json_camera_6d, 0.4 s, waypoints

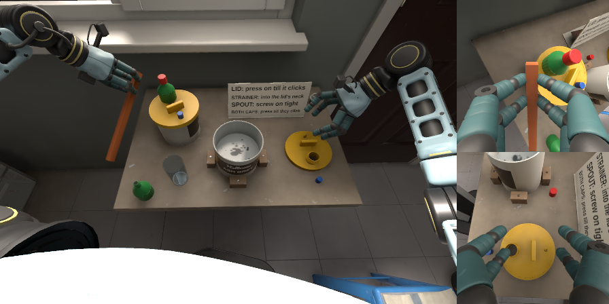R 251 -86 575, -58 46 67, -6 -85 53, 69, tips 19 -43 130, 19 43 131, -19 43 131, -19 -43 131. L -269 -189 566, 42 18 89, 86 24 -45, 9, tips 19 11 130, 19 -14 131, -19 -13 131, -19 12 130. Base. Camera 579, 0 -52 -85
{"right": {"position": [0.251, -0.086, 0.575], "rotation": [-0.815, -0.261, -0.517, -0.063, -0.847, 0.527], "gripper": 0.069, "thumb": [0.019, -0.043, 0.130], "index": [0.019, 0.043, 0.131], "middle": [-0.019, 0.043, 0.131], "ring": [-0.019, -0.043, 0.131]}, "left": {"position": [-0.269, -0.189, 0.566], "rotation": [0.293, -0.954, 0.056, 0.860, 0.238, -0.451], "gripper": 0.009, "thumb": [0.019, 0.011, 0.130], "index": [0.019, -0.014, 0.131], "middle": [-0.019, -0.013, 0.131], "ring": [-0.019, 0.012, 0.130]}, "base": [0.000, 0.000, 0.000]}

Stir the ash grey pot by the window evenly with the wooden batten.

{"right": {"position": [0.251, -0.086, 0.575], "rotation": [-0.815, -0.261, -0.517, -0.062, -0.848, 0.527], "gripper": 0.070, "thumb": [0.019, -0.044, 0.130], "index": [0.019, 0.043, 0.131], "middle": [-0.019, 0.044, 0.131], "ring": [-0.019, -0.043, 0.131]}, "left": {"position": [-0.170, -0.201, 0.503], "rotation": [0.323, -0.930, -0.175, 0.750, 0.364, -0.552], "gripper": 0.000, "thumb": [0.019, -0.010, 0.118], "index": [0.019, 0.023, 0.106], "middle": [-0.019, 0.023, 0.105], "ring": [-0.019, -0.021, 0.108]}, "base": [0.000, 0.000, 0.000]}
